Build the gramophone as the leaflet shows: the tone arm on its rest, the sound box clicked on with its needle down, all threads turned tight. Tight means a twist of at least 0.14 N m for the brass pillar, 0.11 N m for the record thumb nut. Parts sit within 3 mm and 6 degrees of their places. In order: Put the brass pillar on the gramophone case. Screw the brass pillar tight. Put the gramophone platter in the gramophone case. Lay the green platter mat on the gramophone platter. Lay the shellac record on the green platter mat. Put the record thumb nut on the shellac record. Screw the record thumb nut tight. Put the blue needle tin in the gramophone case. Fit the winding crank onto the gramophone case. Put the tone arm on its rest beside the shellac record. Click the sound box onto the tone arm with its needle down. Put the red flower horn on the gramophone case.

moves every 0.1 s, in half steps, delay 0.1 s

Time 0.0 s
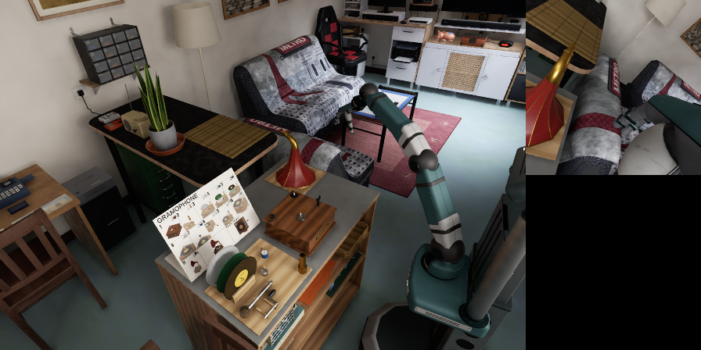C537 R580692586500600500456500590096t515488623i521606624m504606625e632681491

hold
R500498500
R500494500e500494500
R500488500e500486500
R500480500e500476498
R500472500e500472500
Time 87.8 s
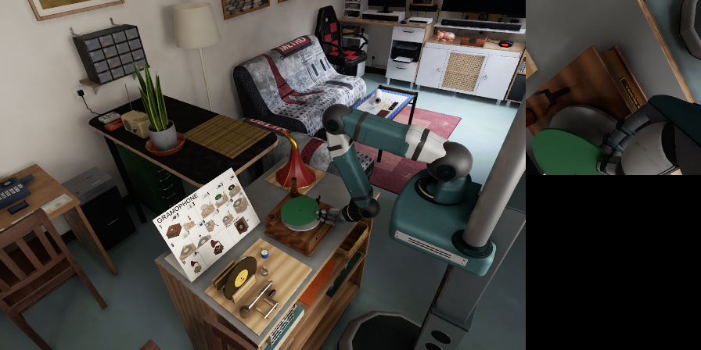C537 R537740491410507544512599509000t516540624i524552625m507551625e548626481

R502504502500502502500
hold
hold
hold
hold
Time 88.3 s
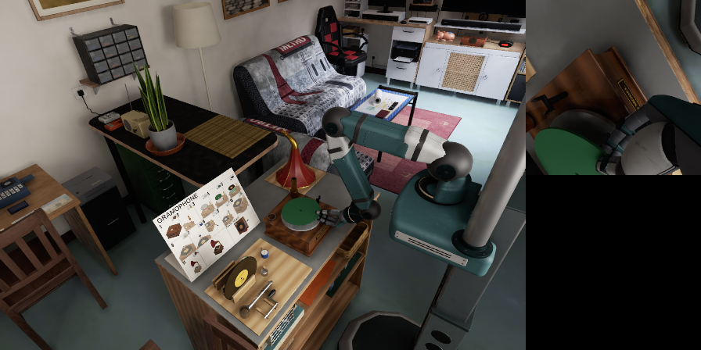C537 R538740491411506545511599508000t516540624i524552625m507551625e548629482

hold
R498500502
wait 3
R500504500
R500508500
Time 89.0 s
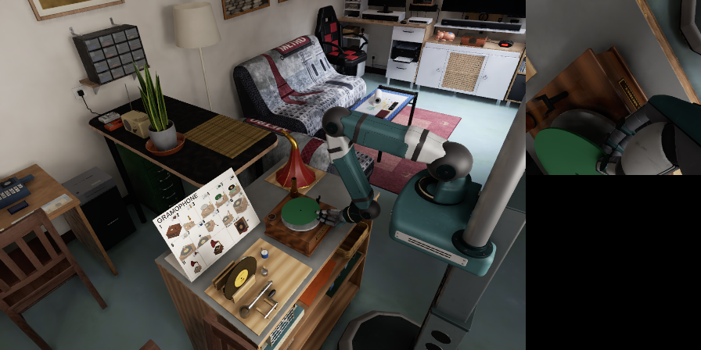C537 R538740492411506545511599508000t516540624i524552625m507551625e548628482

R500512500
R500512500498500498500
R500508502493500491500
R500502502489500483500
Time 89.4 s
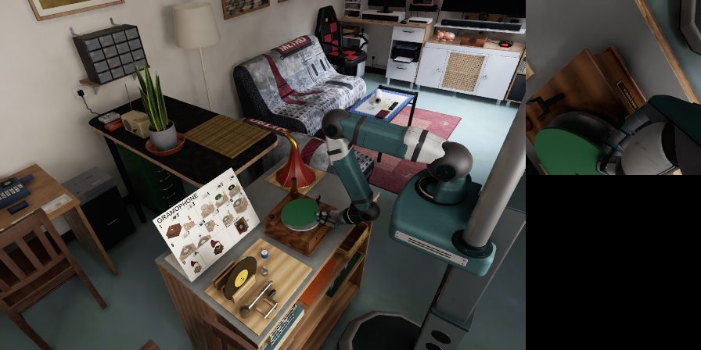C537 R538743492411507545511599508000t516540624i524552625m507551625e548630482

R498498502484500475500t503532484i496487494
R498496500482500471500
R498496500484500473500
R498498502486500479500t503531484i497485493
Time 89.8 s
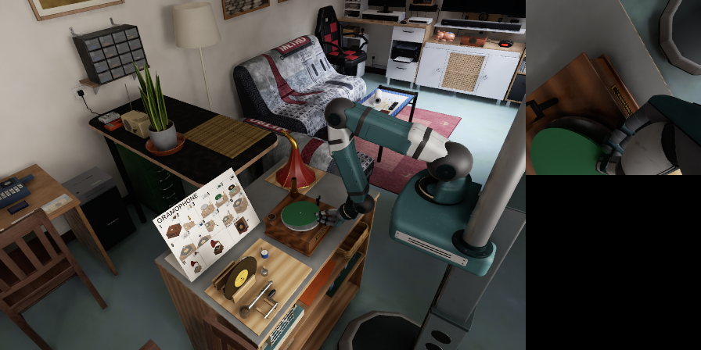C537 R538743492414525544527596498000t516540624i523553625m507551625e550619481

R500498502493500489500
hold
R500500500498500498500i500483492
hold
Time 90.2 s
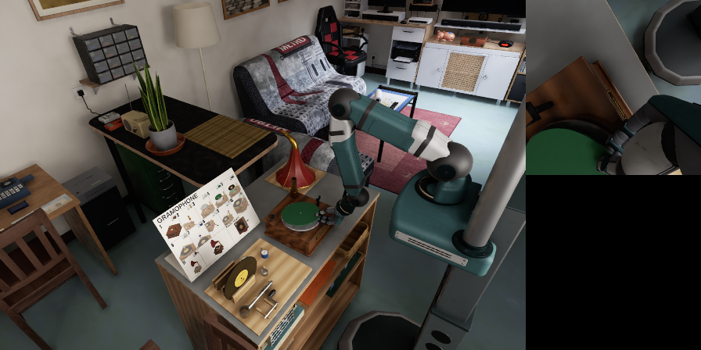C537 R538743492416536542536593492000t516541624i519554625m507551625e552612480

hold
R502502498498500494500t502527487i501484493m498485491
R506502498493500489500t501520491i503488495m498488493
R510504495488500481500t500514495i504491497m499491495
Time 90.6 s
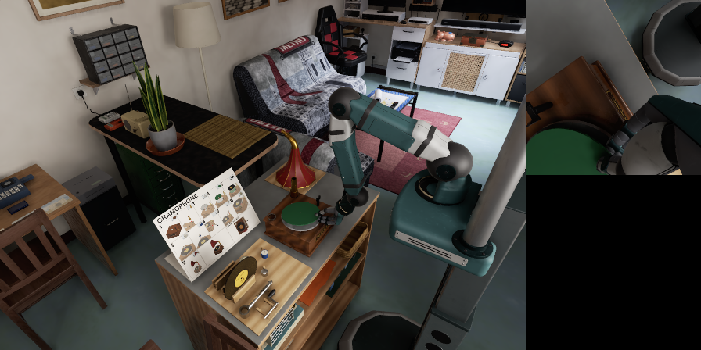C537 R538744492417538542537592491000t515541624i518553625m506551625e552611480

R515506491484500477500t499510496i503493498m499493496
R519508488486500479500t498508497i500496499m498494496
R523508488491500485500t498506498i500498499m499496498
R525508488493500489500t500504499i500500499m500499500
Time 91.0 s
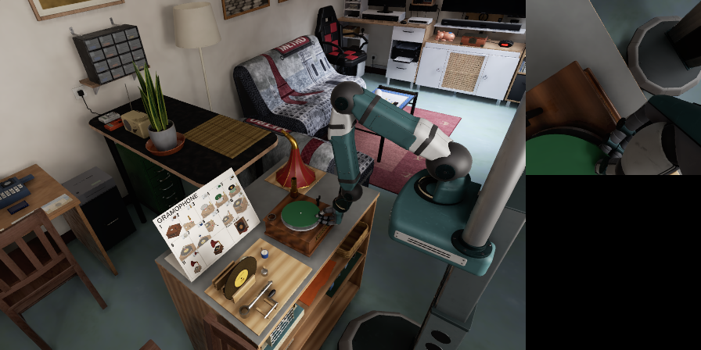C537 R539745491423551538549586484000t515537625i524553626m506551626e554606479

R519506490495502492500t502500500i500503500m501502501
R514502495t501494501i500507501m501510501
R512498495498500498500t500494501i500507501m500510500
R514494495t500495500i500506500m499508499
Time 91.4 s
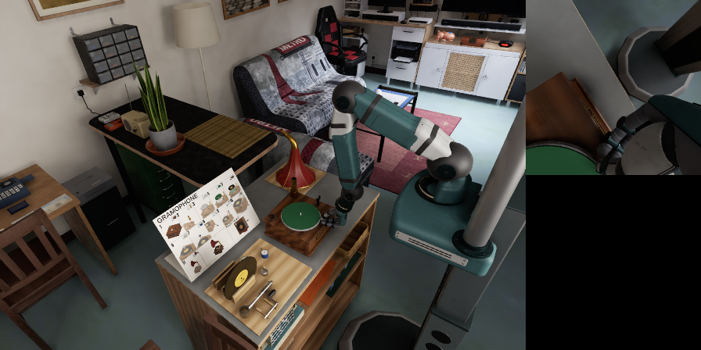C537 R544747489426557537554582480001t516538624i524555625m507553626e555606479

R512494495t500496500i500504500m499504500
R508496495500500500500m500502500
R504498498
hold
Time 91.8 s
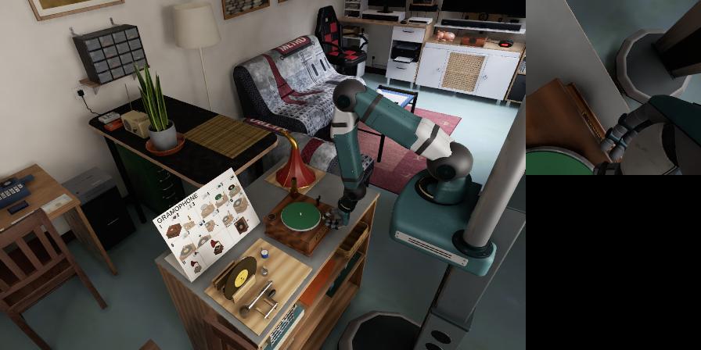C537 R546746488427557536554582480014t515533624i524561625m506561626e555605479

R502500500
hold
hold
R500488502508482501500i500501500
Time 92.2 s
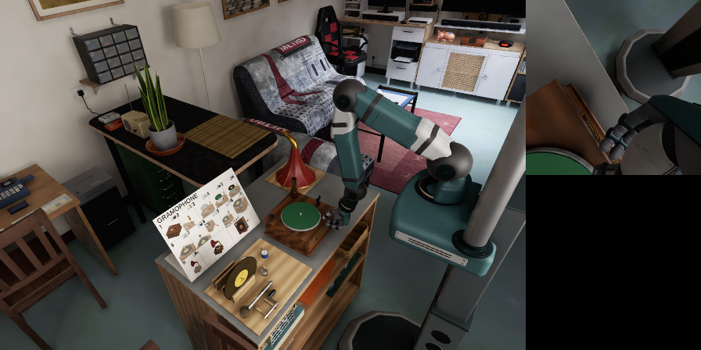C537 R546746488427557536554582480014t515532624i524561625m507562625e555605479

R500476502518462501500t500499500m500501500
R490472497524450500500
R475478488524446500500
R450486474524440500500
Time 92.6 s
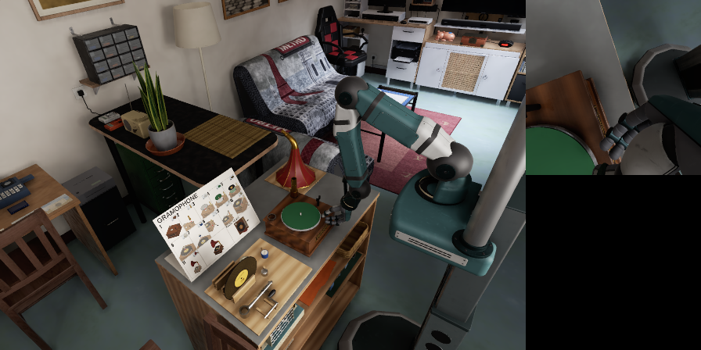C537 R544741487418554522556583506016t515531624i524562625m507562626e556603479

R427492462526434502500t500499500i500501500m500501500
R408494451530426502500
R397494444534420501500
R391492441536418503500
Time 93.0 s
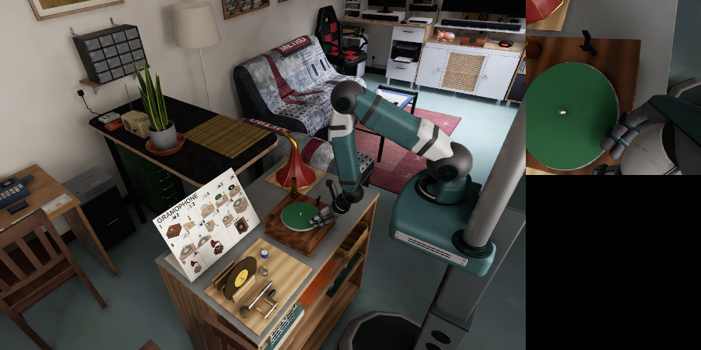C537 R528739478415552490542577547018t515531624i524563625m507563626e552603472

R386490437538420503500t500499500i500501500
R386490437539422505500
R388490435541424505500m500501500
R388488435545424506500
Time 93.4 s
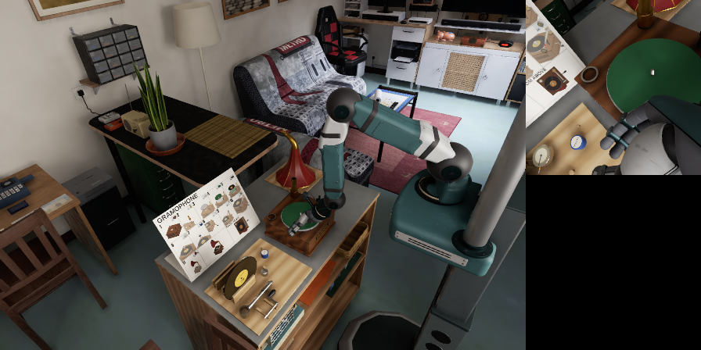C537 R506738464429558460503559581019t515530624i524564625m507563626e547604461

R388484433547426508500t500499500i500501500
R390482433549426510500
R394482434551428510500m500501500
R407482439549436510500
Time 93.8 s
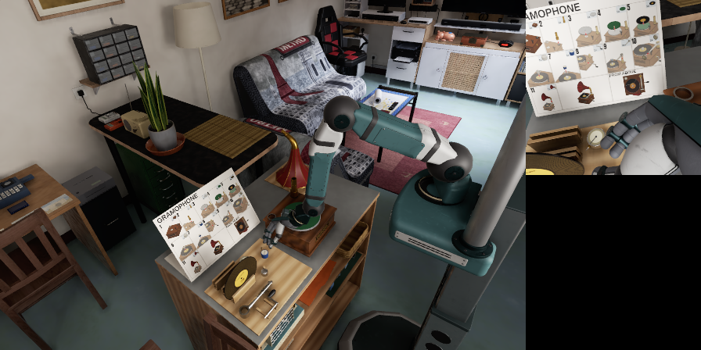C537 R483735451451572450454527585021t515529625i524565626m507564626e544605451

R421484448543446510500
R445488462533462509500
R466492477521476506500
R483496487
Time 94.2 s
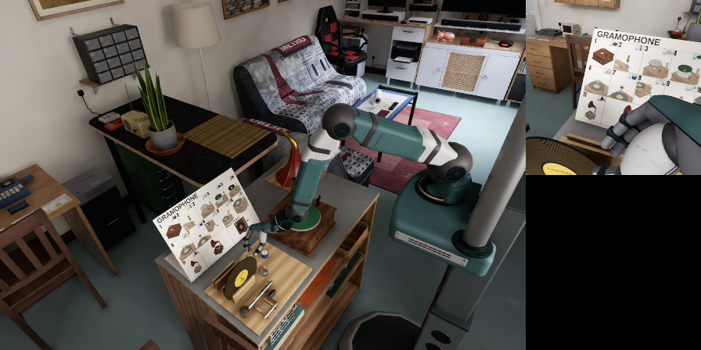C537 R469733442463582457427502568021t515529624i524565626m507565626e542608445

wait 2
R502500500500500500500
hold
R500500500
R498504498
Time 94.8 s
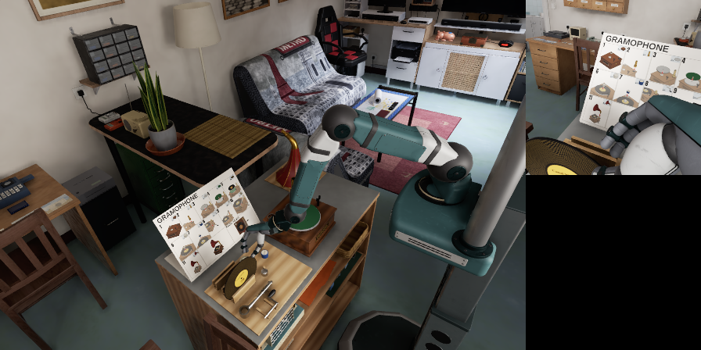C537 R468733441464583458425500566021t515529624i524565626m507565626e541608444

R496510496
R493518493500498500500
R491524489
R491520489500498500500
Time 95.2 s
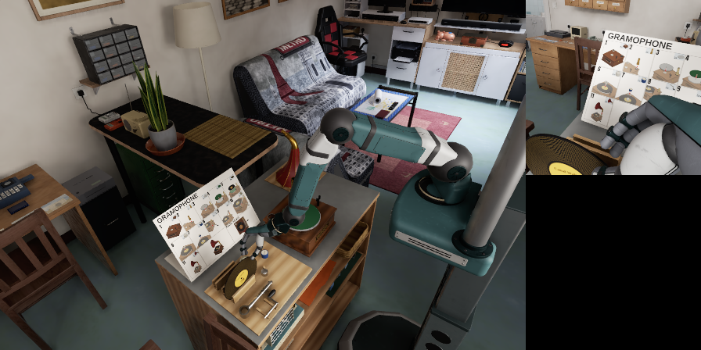C537 R467735440464583458424500565021t515529624i524565626m507565626e541610443

R493514493
hold
hold
R502500500
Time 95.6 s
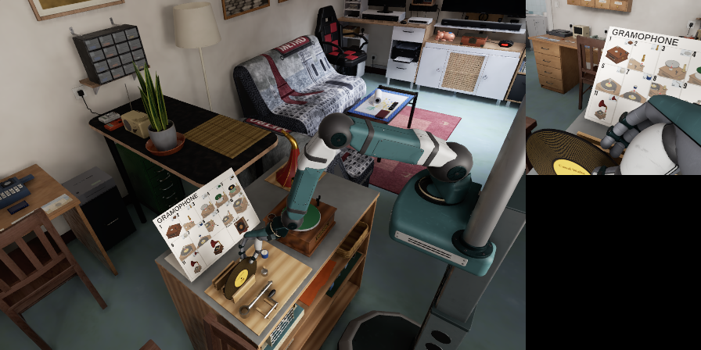C537 R466738438464583457424500565021t515529624i524565626m507565626e539614442

Rt500506500i500495500m500494500
hold
Ri500494500m500494500
Rt500505500i500494500m500494500
Rt500505500i500494500m500494500
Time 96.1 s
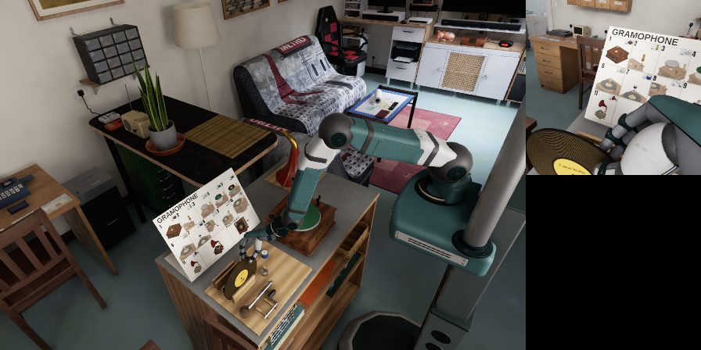C537 R466738438464583457424500565011t515534625i524560626m507560626e539614442

Rt500505500i500494500m500494500
Rt500505500i500494500m500495500
Ri500497499m500498499
Rt501512495i498494497m499494496
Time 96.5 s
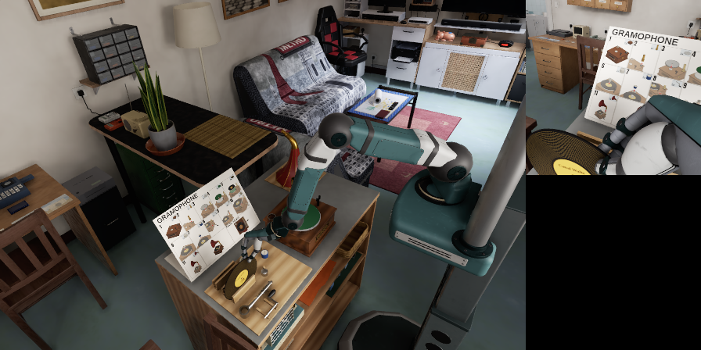C537 R466738438464583457424500565000t515539625i524554626m507553626e539614442

Rt503524489i497488494m498489493
Rt504533482i496486492m498485491
Ri497488493
Rt505534483i496485492m499485492
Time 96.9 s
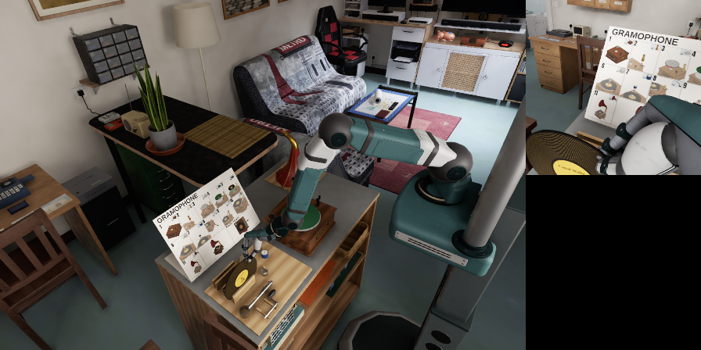C537 R466738438464583457424500565000t515540624i523551626m506551624e539614442

Rt505532483
hold
hold
R500492500
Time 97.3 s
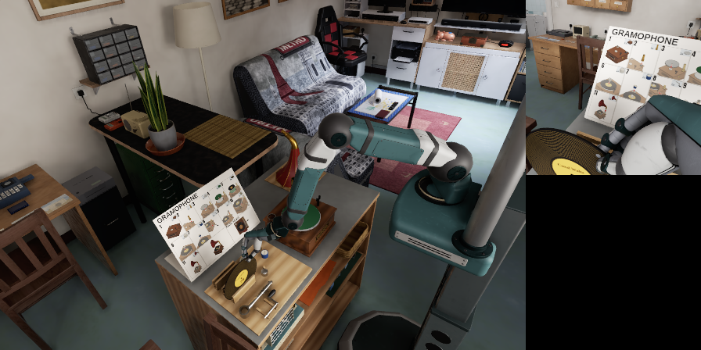C537 R466738439464583457424500565000t516541624i526551625m507551625e539614442

R500480500
R500462498
R502448500
R509440507
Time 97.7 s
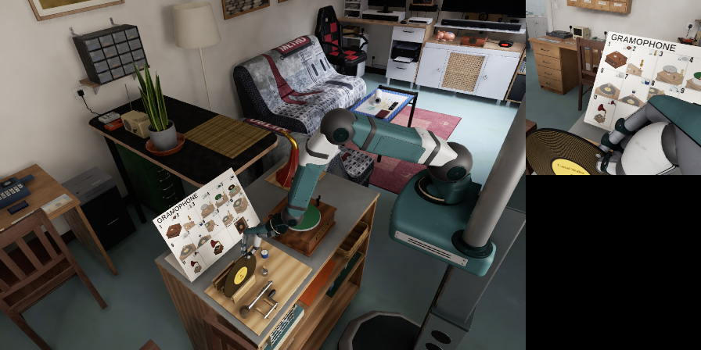C537 R466733439464583458424500565000t516541624i526551625m507551625e541610442

R520438518500502496500
R535444535501506492500
R548450550501508488500
R557456563501512486500
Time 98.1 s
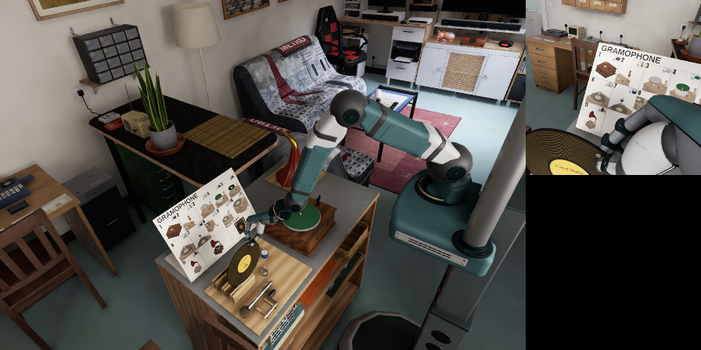C537 R471721444466585459426502567000t516541624i526551625m507552625e547598444

R564456573499514484500
R569456577499516484500
R568458575499516484500
R566464571495520484500
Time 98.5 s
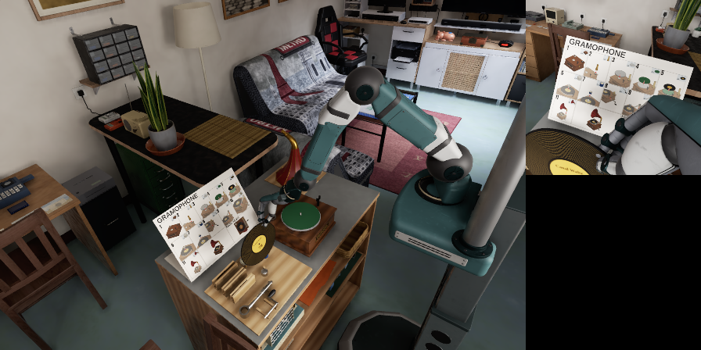C537 R485712459471588462434510574000t516541624i526551625m507552625e557586450

R564474565487528487500
R559488555477540494500
R556502544472552498500
R551512532466560503500
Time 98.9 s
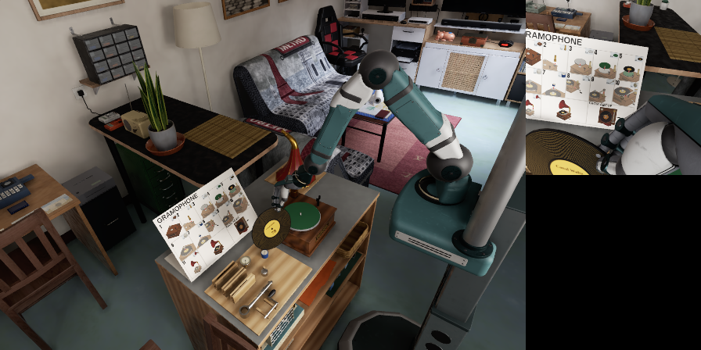C537 R497707471467585459454523586000t516541624i526551625m507552625e566578455

R548520526462566505500
R548522522462568507500i493483492m498485492
R548522520463568509500
R548522520463568509500
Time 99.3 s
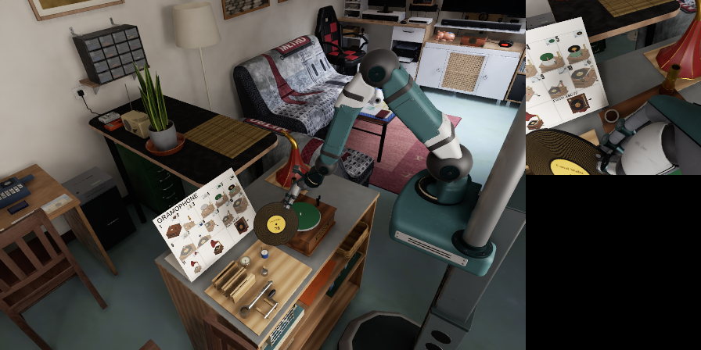C537 R506711475444572459494546588000t516541624i526551625m507552625e567578459

R548522518463568509500
R545522516465568509500
R545520516467566509500
R545524516469564511500
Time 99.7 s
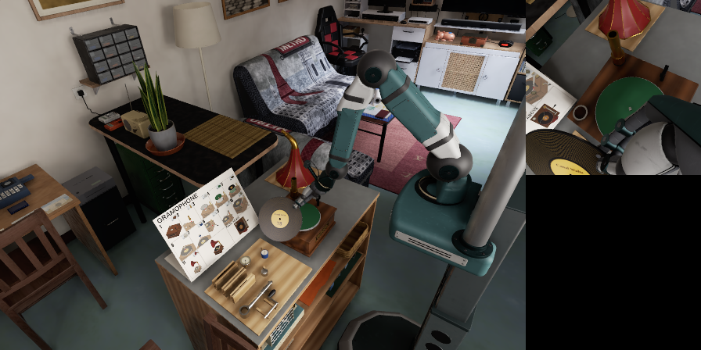C537 R515715479422558476530568567000t516541624i526551625m507552625e567580462

R543530514471562514500
R543538514478556522500
R544546516484550527500
R544552518489546531500
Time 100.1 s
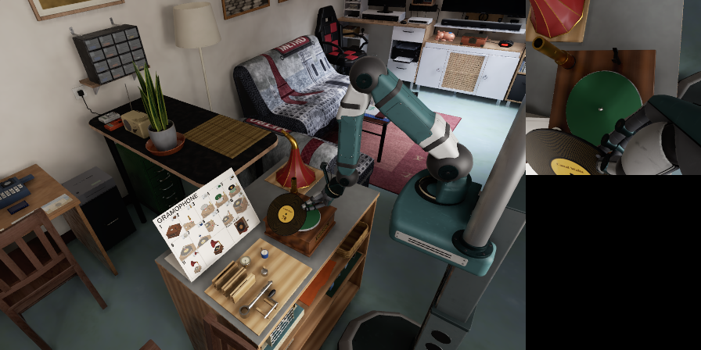C537 R524721483411545502542583537000t516541624i525551625m507552625e563585466

R544556516489544535500
R544558516489540537500
R542558517489540537500
R537550515491534535500
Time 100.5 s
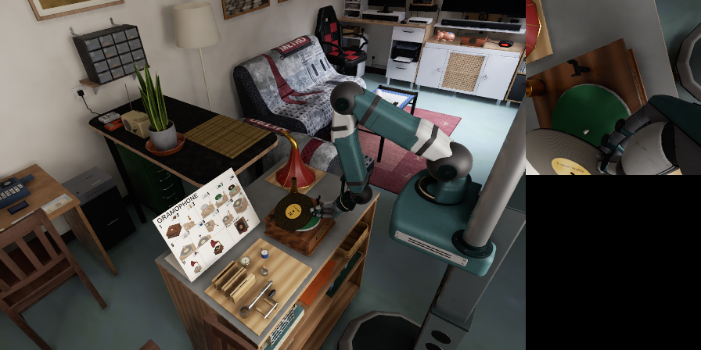C537 R533732487407523528528594518000t516541624i525551625m507552625e553605475

R533542513493528531500
R525530510494520523500t505533483i493483491
R514520505495512514500
hold
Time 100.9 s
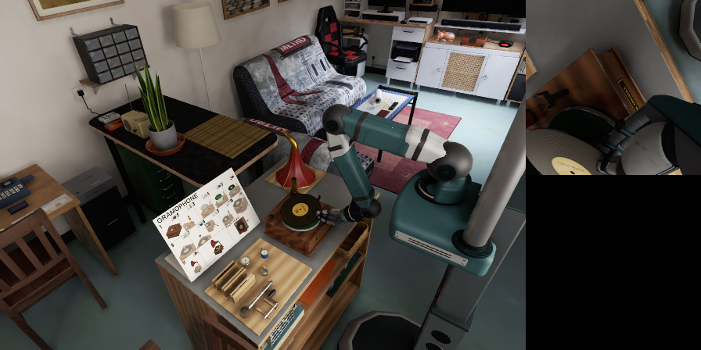C537 R538739491410507544512599509000t516540624i525550625m507552625e548626481

R502502502500502502500
hold
hold
R498504498
